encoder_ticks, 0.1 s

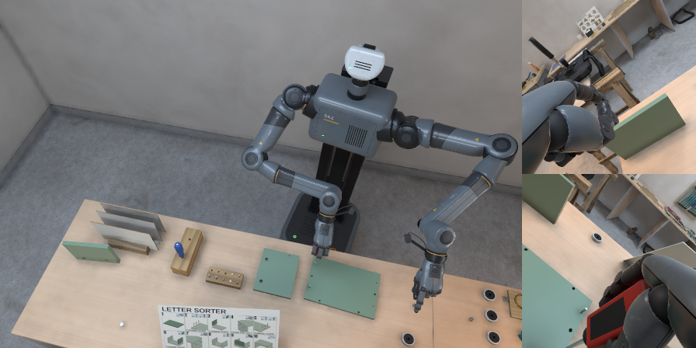R joints 45 26 -75 112 10 -85 79, 480 77 204, 5 -1 -100, 98 19 5, 34, tips 1 18 121, 25 64 124, 6 73 125, -14 67 121. L joints 20 107 -39 123 46 -41 75, 561 420 342, 14 4 -99, -96 -26 -14, 0, tips 36 -77 95, 30 -110 121, 6 -40 65, -13 -38 59. Torso joints 756. Base. Camera 1145 111 1638, -51 -23 -83, -41 91 0
2565,2348,1197,3321,2166,1078,2946,34,1,18,121,25,64,124,6,73,125,-14,67,121,2280,3261,1607,3445,2574,1578,2902,0,36,-77,95,30,-110,121,6,-40,65,-13,-38,59,756,0,0,2048

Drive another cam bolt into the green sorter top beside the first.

2563,2347,1195,3318,2163,1080,2947,19,14,64,105,24,40,114,6,54,119,-13,61,120,2280,3263,1607,3446,2573,1579,2904,0,36,-77,95,30,-110,121,6,-40,65,-13,-38,59,756,0,0,2048
